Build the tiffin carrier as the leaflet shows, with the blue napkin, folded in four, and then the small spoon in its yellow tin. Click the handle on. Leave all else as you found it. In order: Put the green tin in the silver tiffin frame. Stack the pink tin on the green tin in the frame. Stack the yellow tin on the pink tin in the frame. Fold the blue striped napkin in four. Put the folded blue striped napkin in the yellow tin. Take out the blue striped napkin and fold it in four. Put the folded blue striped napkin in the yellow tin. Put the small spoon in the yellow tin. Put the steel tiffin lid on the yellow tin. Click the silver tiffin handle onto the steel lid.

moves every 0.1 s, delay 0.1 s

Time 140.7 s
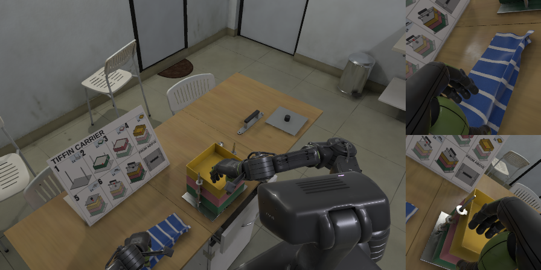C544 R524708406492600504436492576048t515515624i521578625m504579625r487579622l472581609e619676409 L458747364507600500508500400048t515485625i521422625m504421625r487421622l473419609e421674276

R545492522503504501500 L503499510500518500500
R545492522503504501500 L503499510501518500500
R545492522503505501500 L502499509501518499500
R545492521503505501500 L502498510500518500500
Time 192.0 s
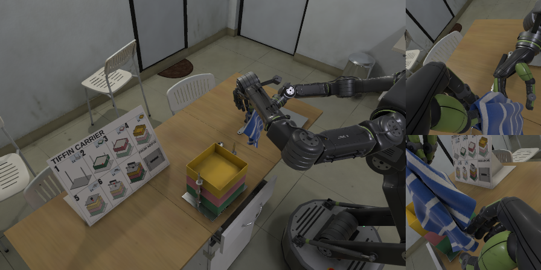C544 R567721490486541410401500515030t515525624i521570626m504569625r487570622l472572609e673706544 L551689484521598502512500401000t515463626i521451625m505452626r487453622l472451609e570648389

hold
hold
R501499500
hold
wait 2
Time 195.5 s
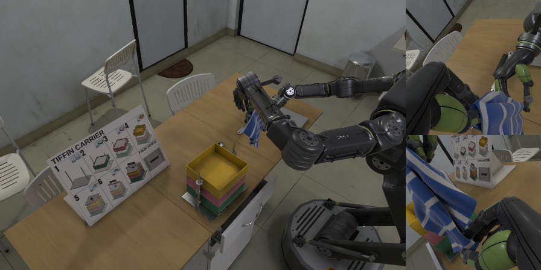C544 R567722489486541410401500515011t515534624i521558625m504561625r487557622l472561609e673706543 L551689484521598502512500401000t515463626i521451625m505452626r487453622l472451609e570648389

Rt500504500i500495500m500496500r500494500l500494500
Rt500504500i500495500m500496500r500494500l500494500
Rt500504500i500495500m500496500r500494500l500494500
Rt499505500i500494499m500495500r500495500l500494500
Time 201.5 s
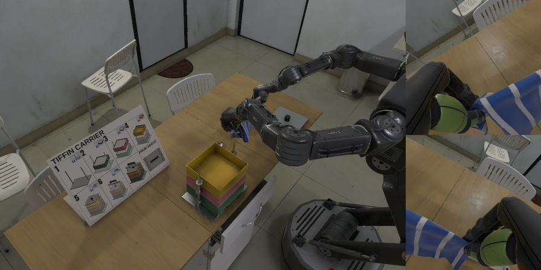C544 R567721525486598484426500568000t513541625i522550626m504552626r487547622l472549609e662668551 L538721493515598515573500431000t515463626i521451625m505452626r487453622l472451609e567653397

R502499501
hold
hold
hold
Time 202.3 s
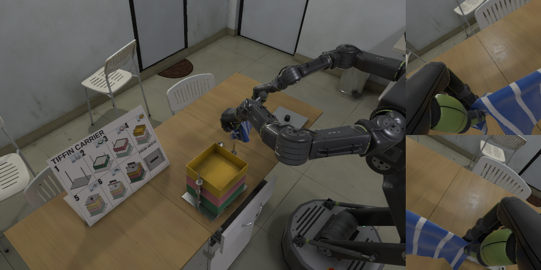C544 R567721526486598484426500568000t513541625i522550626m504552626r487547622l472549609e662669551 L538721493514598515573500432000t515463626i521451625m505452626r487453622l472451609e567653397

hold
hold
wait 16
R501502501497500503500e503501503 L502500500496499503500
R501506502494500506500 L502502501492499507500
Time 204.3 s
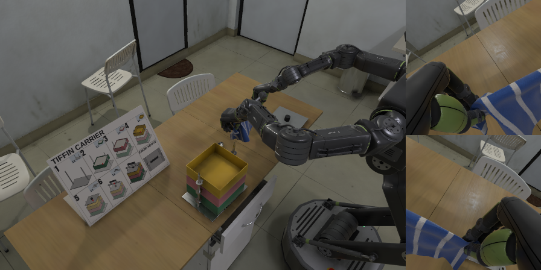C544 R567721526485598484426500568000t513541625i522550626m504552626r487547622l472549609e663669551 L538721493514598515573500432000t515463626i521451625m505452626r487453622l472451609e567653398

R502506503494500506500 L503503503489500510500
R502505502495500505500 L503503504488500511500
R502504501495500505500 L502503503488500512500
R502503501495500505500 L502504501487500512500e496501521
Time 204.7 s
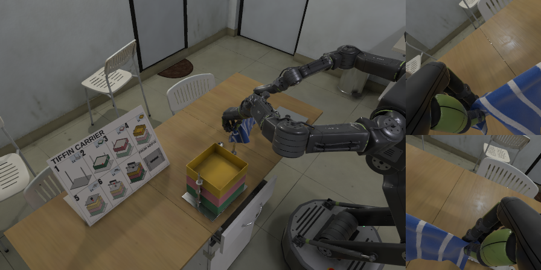C544 R567724526478594476426500568000t513541625i522550626m504552626r487547622l472549609e667673555 L537723493499600499574500432000t515463626i521451625m505452626r487453622l472451609e565650405

R501503501496500504500 L503504501487500512500
R501503502497500503500 L503504503488500511500
R501503501497500503500 L502504503488501511500
R502502501497500503500 L502505502487500511500
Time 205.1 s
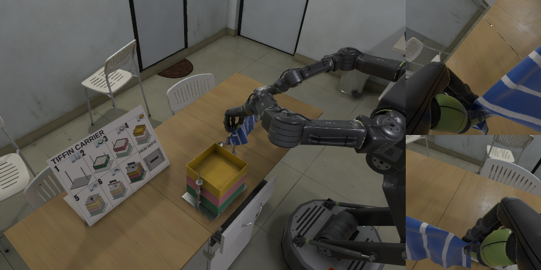C544 R567726527473592470426500568000t513540625i522550626m504552626r487547622l472549609e669676556 L537725494483597481574500432000t515463626i521451625m505452626r487453622l472451609e564650415

R502502501497500503500 L502504502489500510500
R502501501498500503500 L502502502492500508500
R501500500 L502500501495500505500
R501499499499500500500
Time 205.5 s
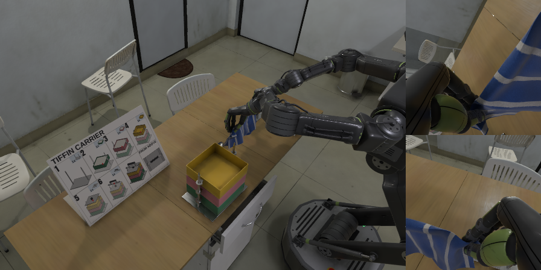C544 R567727527469589467426499568000t513540625i522550626m504552626r487547622l472549609e671678557 L537727494470590467573500432000t515463626i521451625m505452626r487453622l472451609e564650423

hold
L501499499
hold
hold
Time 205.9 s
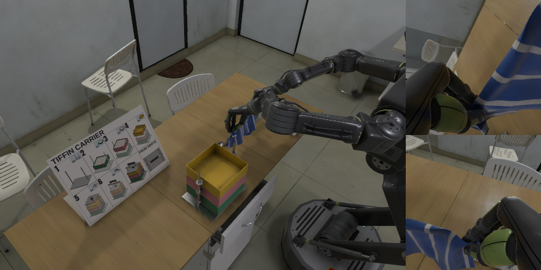C544 R567727527470589466426500568000t513540625i522550626m504552626r487547622l472549609e671678557 L537727494470589466574499432000t515463626i521451625m505452626r487453622l472451609e564650423

hold
hold
hold
hold
R503509499504500497500 L502509498501500500500
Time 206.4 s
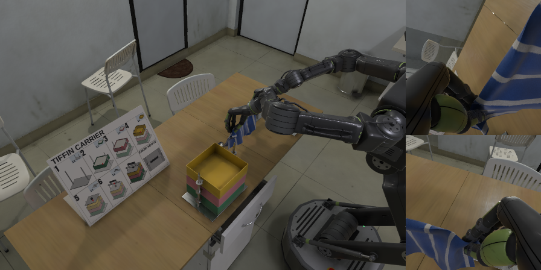C544 R567727527470589467426500568000t513540625i522550626m504552626r487547622l472549609e671678557 L537727494470589466573499432000t515463626i521451625m505452626r487453622l472451609e564650423

R505518498508500494500 L503519495502500499500
R508524494508500493500 L505525491
R511524492507500493500 L509524489501500499500e498519492
R516524488e496507495 L514523486501500499500e499523487
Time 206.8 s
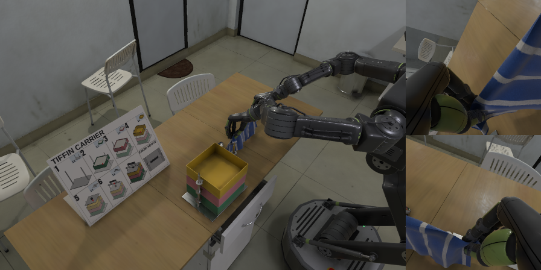C544 R570737525478595476426500568000t513541625i522550626m504552626r487547622l472549609e667680554 L539737491471590468573500432000t515463626i521451625m505452626r487453622l472451609e563656421

R519522485502500498500 L518522483
R520520483 L520520483
R521521482 L521521482
R520519483 L520519482
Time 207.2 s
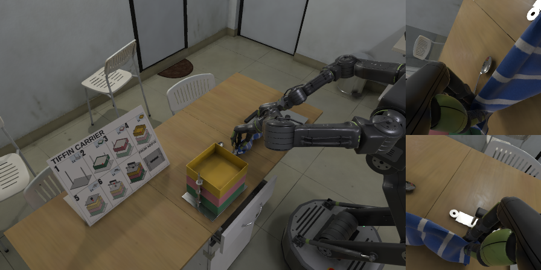C544 R578747518480596478426500568000t513541625i522550626m504552626r487547622l472549609e669685554 L546746483472591469573500432000t515463626i521451625m505452626r487453622l472451609e563663417

R520518482 L520518482
R519516483e503511498 L520515483e502517488
R518514484e502509498 L519514483
R518512484e502510497 L518513484
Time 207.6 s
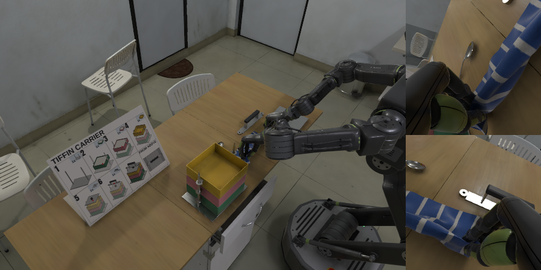C544 R586754511480596478426500568000t513541625i522550626m504552626r487547622l472549609e671690553 L554754476472591469574500432000t515463626i521451625m505452626r487453622l472451609e564670412

R518513484500500500500e504512497 L517512484
R517511486e502510496 L517510485
R514509488 L515508488
R509505492 L509505493
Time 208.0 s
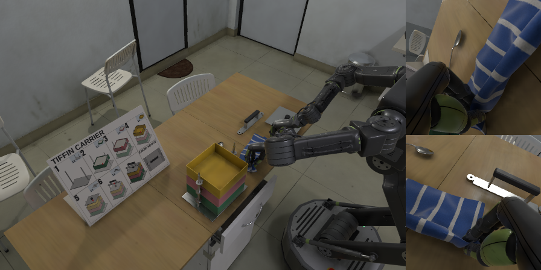C544 R593759505480596478426500568000t513541625i522550626m504552626r487547622l472549609e673694552 L561759470472591469573500432000t515463626i521451625m505452626r487453622l472451609e564673410

hold
hold
hold
hold
R502498499t504517493i498491496m500497497r500503500l499503500 L502499499t502481493i499508497m499503498r500497501l499497501
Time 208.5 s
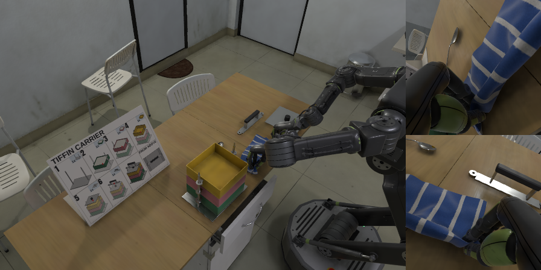C544 R593760504480596478426500568000t513540625i522550626m504552626r487547622l472549609e673695552 L562759469472591469574500432000t515463626i521451625m505452626r487453622l472451609e564673410

Rt503500498i499506500m499509499r499515502l498512501 L503499498t501497497i500493501m499489500r500488501l498487502
R503499499t502482499i500520501m500519500r499524501l499524501 L503499497t500514499i500479501m499476500r498472502l499475501
R503499498t503477500i500524501m500522501r500524501l501525500 L503499498t500520499i500475501m500474500r499475500l501475499
R504499498t501477500i499520499m500516500r501513498 L503498499t500521500i500478499m500483499r501483499
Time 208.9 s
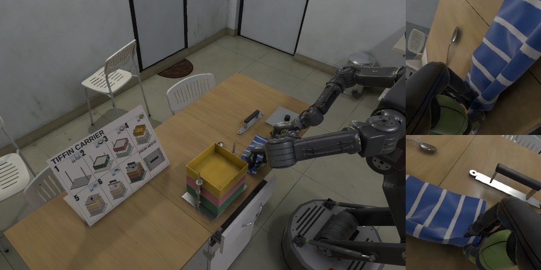C544 R594759503480596478426500568024t515528624i522566627m504568626r486569623l471570611e673695552 L562759468472591469574500432024t515472624i521435627m504432626r486430623l471429611e564673409

R503498498t500489500i499511499m500508500r501508498l502508499 L503498499t500511500i500488498m500492499r502493498l502492499
R503498499 L503497498t500503500i500496499
R503496498i500502500 L503496498
R503492498 L503491498
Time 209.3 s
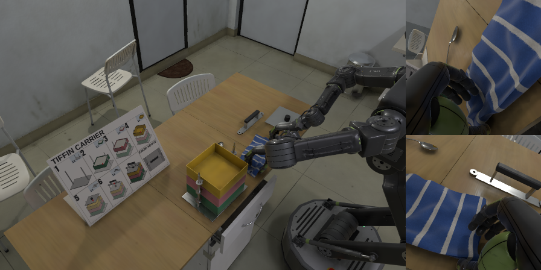C544 R595759503480596478426500568044t515517624i521576626m504576625r487576621l473578610e673695552 L563759468472591469574500432044t515483624i521424625m504424625r488423621l473421610e564673409

R503486498 L503486498
R503479499 L502479499
R502474499e496485505 L502474500
R502474500 L502474500
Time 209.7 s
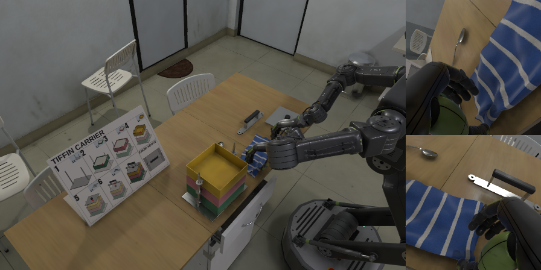C544 R595751502480596478426500568044t515517624i521576626m504576626r487576621l473578610e672691553 L564751467472591469573500432044t515483624i521424625m504424625r488423621l473421610e565670405

R501477500 L501477500e500487495
R501486500 L501486500e500491498
R501494500 L501494500
hold
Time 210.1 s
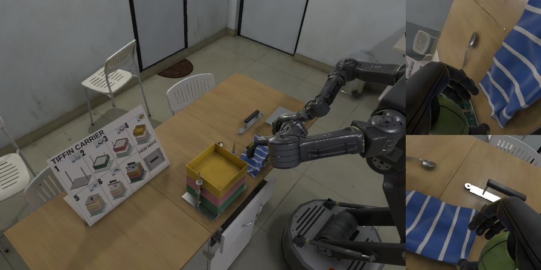C544 R595745502481596478426500568044t515517624i521576626m504576626r487576621l473578610e672688554 L564745467472591469574500432044t515483624i521424625m504424625r488423621l473421610e565666404

hold
R490503503502499497500t500495500i500505500m500506500r500506500l499506500 L501498501500504499500t500499500i500501500m500501500r500504500l500504500
R481506506504497494500 L501496501500508497500t500493500i500503500
R481505505503496494500 L500495501501512495500t500496500i500504500m500504500l500503500
R486503504502497495500 L499494502501516494500t500493499m500502499
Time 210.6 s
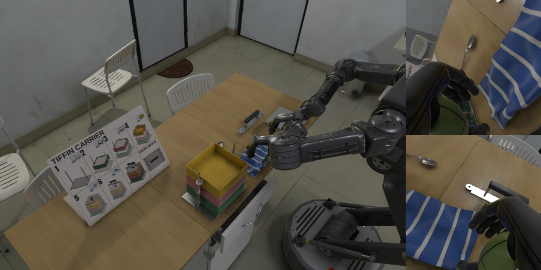C544 R590747504487597481425502566053t515513624i521581626m504581626r487582621l472584610e668686551 L564744468472592471568497427039t515479624i521426625m504425625r488426621l473425610e566665399

R489503504502498496500 L500494503501517493500t500501500m500502500
R489503504503498497500 L500493503501517493500t500501500
R490503504502498497500 L500493503501518493500e510499475
R490503503502498497500 L499493502501518493500
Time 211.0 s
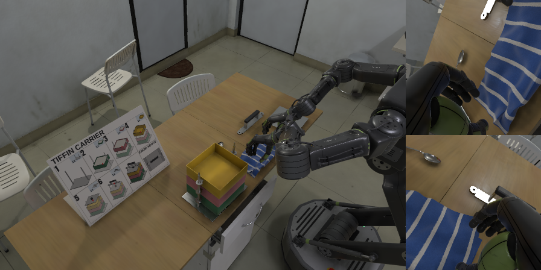C544 R585749505493598484422505563054t515512624i521581626m504582626r487582621l472584610e664685548 L563742469475594479547492412036t515478624i521428625m504427625r488427621l473425610e569663388

R491504503502498497500 L499495502501517493500
R491504503502498497500 L499494502501517493500
R492505503502499497500e494506490 L499494502501517493500
R492505503502499497500e495509489 L499493503501517493500
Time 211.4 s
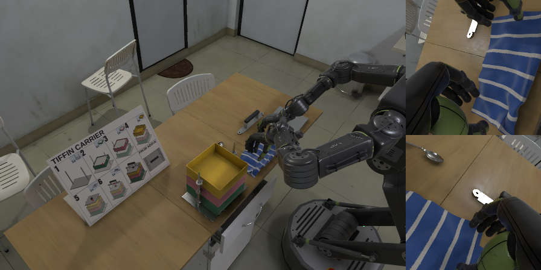C544 R580751507499599487421507561054t515512624i521581626m504582626r487582621l472584610e661686544 L563740470481597485521490403036t515478624i521428625m504427625r488427621l473425610e572662383

R494505502501499498500e496509490 L500494503501518494500
R495504502501499499500e497508492 L500494503501518494500
R498506501501499499500e499509493 L499494503501518493500
R499506501e500510494 L499494503501518493500e498503503
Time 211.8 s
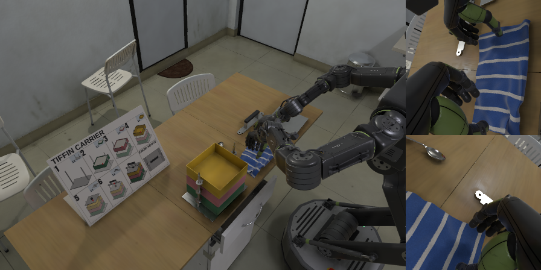C544 R577754508502599488420509560055t515512624i521581626m504582626r487582621l472584610e660690541 L562738472487599491495490401036t515478624i521428625m504427625r488427621l473425610e572660383

R499506501e500510494 L499493503501517493500e497504505
R500506501500500499500e500510494 L500495502501517493500e496502509
R500505500e501510494 L500493503501518493500
R501506500e501509495 L500494503501518493500
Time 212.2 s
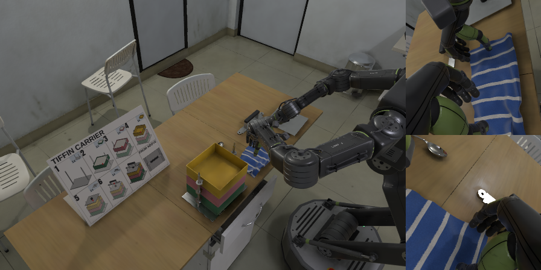C544 R577757508503599488420510560055t515512624i521581626m504582626r487582621l472584610e661694539 L561736473495600495469493405036t515478624i521428625m504427625r488427621l473425610e570661386

R501506500e501507496 L500494504501517494500
R501505500 L499494503501516494500
R501505500 L500495503500513495500
R502505500 L501496502500509497500
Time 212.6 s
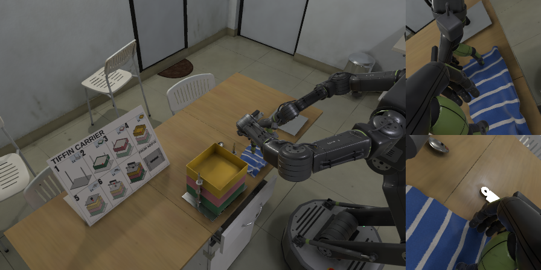C544 R577760508503599488420510559055t515512624i521581626m504582626r487582621l472584610e661696538 L561734474504600496446499416036t515478624i521428625m504427625r488427621l473425610e568662392

L501497501500505498500
hold
hold
hold
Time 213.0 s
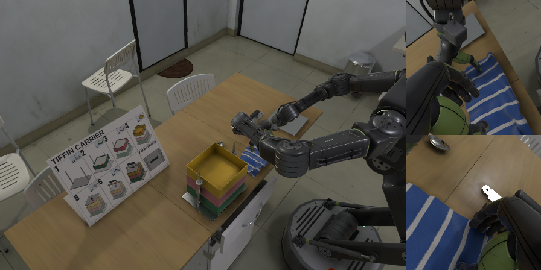C544 R577761508503599489420509559055t515512624i521581626m504582625r487582621l472584610e661697538 L561734475506600496441500419036t515478624i521428625m504427625r488427621l473425610e567662394

R501500500
R501500500500500500500
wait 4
R504500498
R507500495
R510500494500500500500
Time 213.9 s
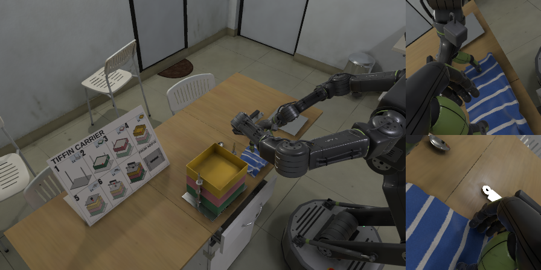C544 R577761508503599489420509559055t515512624i521581626m504582625r487582621l472584610e661697538 L561734475506600495441500419036t515478624i521428625m504427625r488427621l473425610e567662394

R511500493
R511500493
R511500493m500499500
R511500493
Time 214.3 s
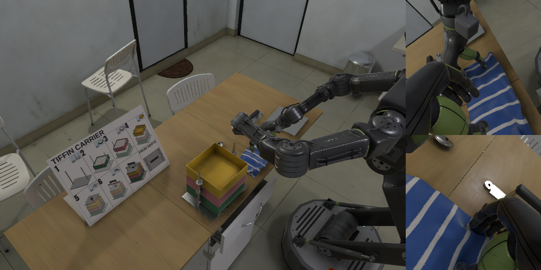C544 R581761505503599489420509559055t515512624i521581626m504582625r487582621l472584610e663698539 L561734475506600495441500419036t515478624i521428625m504427625r488427621l473425610e567662394

R510500493
R508500494
R505500497
hold
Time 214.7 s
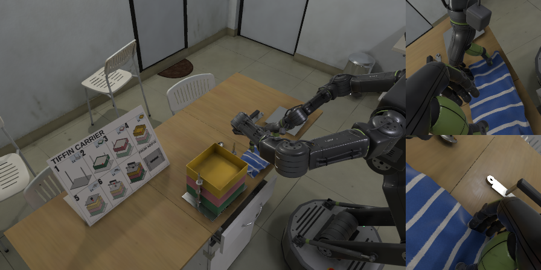C544 R584761502503599489420509559055t515512624i521581626m504582625r487582621l472584610e664699540 L561734475506600495441500419036t515478624i521428625m504427625r488427621l473425610e567662394

Rm500500501
hold
R502494501
R502483501 L503499501
R506473507 L503499502
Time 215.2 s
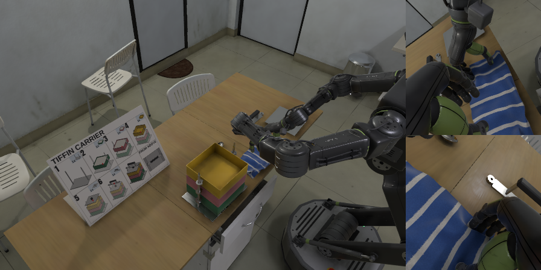C544 R585759502503599489420509559055t515512624i521581626m504582626r487582621l472584610e664698540 L561734475506600495441500419036t515478624i521428625m504427625r488427621l473425610e567662394

R513468516e509484521 L503498502
R520467526m500500499e516482528 L503498502
R525467532e522482532 L504499502
R528468535e527483532 L505500503t500497500i500502500m500501500r500501500l500501500
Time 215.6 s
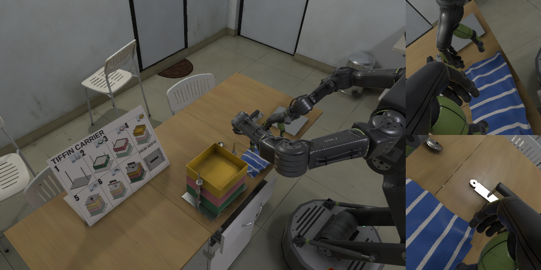C544 R591746510503599489420509559055t515512624i521581626m504582625r487582621l472584610e671691552 L561733476506600495441500419036t515478624i521428625m504427625r488427621l473425610e567662394

R529468535500500500500e530483531 L506501504t501493499i500504499m500502499
R530469535e532481529 L508502506500501500500t500498500i500502500m500501500
R532472535501501500500 L511504508500502500500t500502500i500499500
R534473535502501501500 L513504511
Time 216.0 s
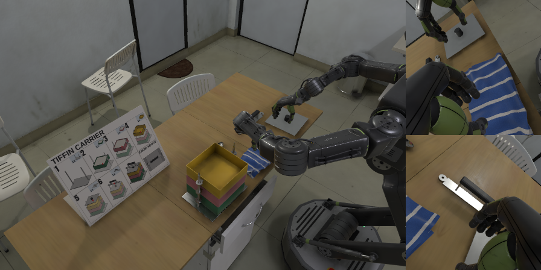C544 R603733526502599489420508560055t515512624i521581626m504582625r487582621l472584610e685684565 L564735478506600495440500420030t515474624i521431625m504428625r488428621l472426610e566663396

R537475534502501502500 L514505513500502501500
R539478534503502502500 L516505514
R540481534504502502500e548486516 L517506515500502500500
R542482532504502502500e550486512 L517507514501502500500
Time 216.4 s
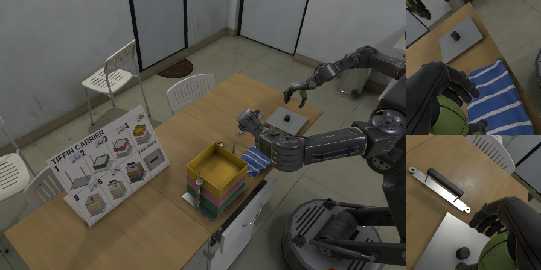C544 R618724541499600493422503562055t515512624i521581626m504582625r487582621l472584610e705679573 L570737484505600495438499422034t515478624i521429625m504428625r488428621l472426610e565664402

R542483532503502502500e553487508 L516507514501502500500
R542483532504503502500e556487505 L516506514500502500500
R542483533504503502500 L516506515500502500500
R542483532504502502500 L516507514500502500500
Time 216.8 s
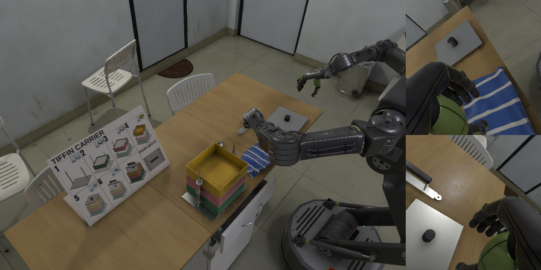C544 R636716555495600499424497565055t515512624i521581626m504582625r487582621l472584610e728673575 L576741490506600495435500424034t515478624i521429625m504428625r488428621l472426610e564665408

R542483532504502502500 L516507514500502500500
R542483532504503503500 L516507514500502500500e498500520
R543483532504503503500 L515507514501502500500
R543483531504502502500 L512508512
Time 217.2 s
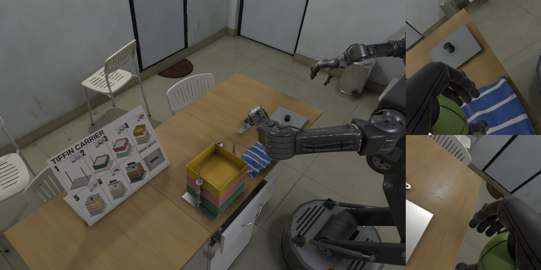C544 R653710569491599505427490567055t515512624i521581626m504582625r487582621l472584610e753668569 L583745496506600495433500426034t515478624i521429625m504428625r488428621l472426610e563666416

R542483531504502502500 L510509510500501500500
R540484531504502502500 L508510509500501500500
R540484530504503502500 L507510508
R535485525503502502500 L506510507
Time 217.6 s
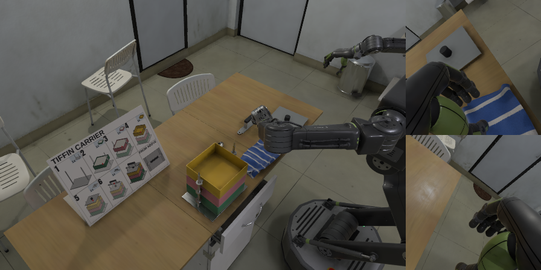C544 R671703583488599511429483569055t515512624i521581626m504582625r487582621l472584610e773663556 L587749501506600495432500427034t515478624i521429625m504428625r488428621l472426610e563668421

R526489518502501502500 L504509506
R515493511502501501500 L502507503
R506497504 L501503501
R501498500
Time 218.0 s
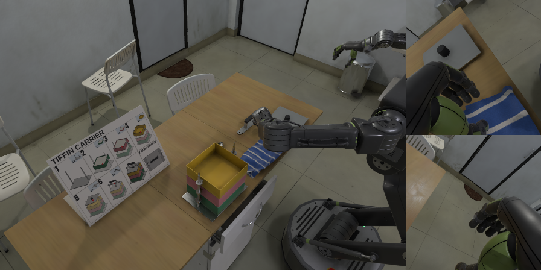C544 R680699591485598515431479569055t515512624i521581626m504582625r487582621l472584610e779661550 L589752503506600495432500427034t515478624i521429625m504428625r488428621l472426610e563670424

hold
hold
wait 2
R499499498 L499499498
hold
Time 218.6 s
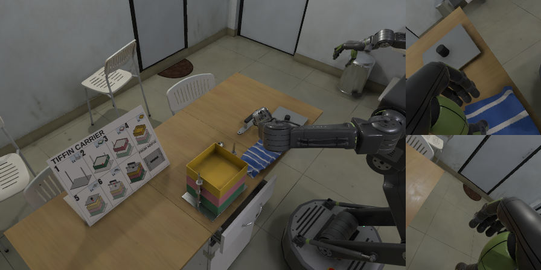C544 R680699591486598515431479569055t515512624i521581626m504582625r487582621l472584610e779661550 L589752504506600495432500427034t515478624i521429625m504428625r488428621l472426610e563670424

hold
R500498498
hold
L500501499
L499508497
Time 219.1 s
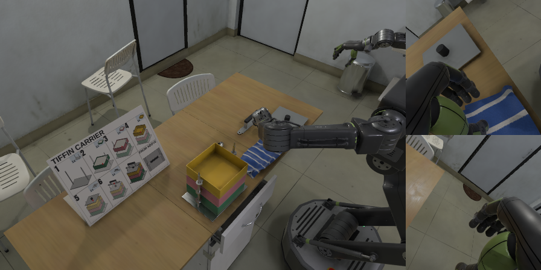C544 R680699591486598515431479569055t515512624i521581626m504582625r487582621l472584610e779661550 L588753503506600495432500427034t515478624i521429625m504428625r488428621l472426610e563671424

L499515496
L499517496
L499516497
L499509498501501501500
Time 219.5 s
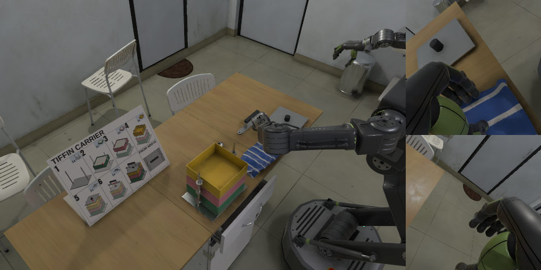C544 R680699591486598515431479569055t515512624i521581626m504582625r487582621l472584610e779661550 L588760502506600495432500427034t515478624i521429625m504428625r488428621l472426610e564675424

hold
L500500498500500500500
hold
hold
L500501498
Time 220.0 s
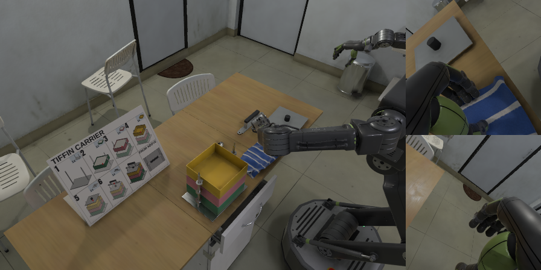C544 R680699591486598515431479569055t515512624i521581626m504582625r487582621l472584610e779661551 L588760502505600496432500427034t515478624i521429625m504429625r488428621l472426610e564676424

Lm501499501
L500502498
hold
Lm500499501
Lt500496500i500505500m500504501r500505500l500504500
hold
Li500505500m500504500l500504500
Lt500497500i500505500m499505500r500505500l500505500
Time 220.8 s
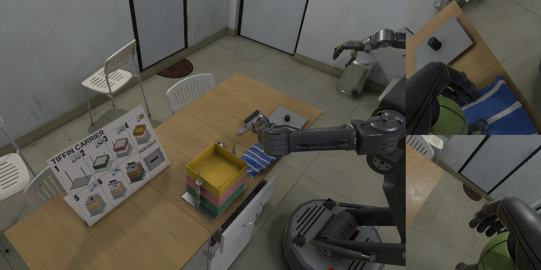C544 R680699591486598515431479569055t515512624i521581626m504582625r487582621l472584610e779661551 L588760502505600496432501427027t515474624i521433625m505432625r488432621l472429610e564676424

Lt500497500i500505500l500505500
Lt500497500i500505500m500504501r500505500l500506500
L500502498t500496500i500505500m500503501r500505500l500506500
Lt500496500i500505500m500504501r500505500l500506500
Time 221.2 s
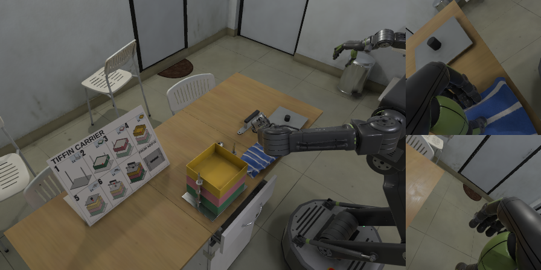C544 R680699591486598515431479569055t515512624i521581626m504582625r487582621l472584610e779661551 L588760502505600496432501427019t515472624i521438625m504437625r488437621l472436610e564676424

Lt500496500i500505500m500504501r500505500l500506500
Lt500496500i500506500m500504501r500505500l500506500
Lt500496500i500506500m500504501r500505500l500506500
Lt500495500i500506500m500504501r500505500l500506500
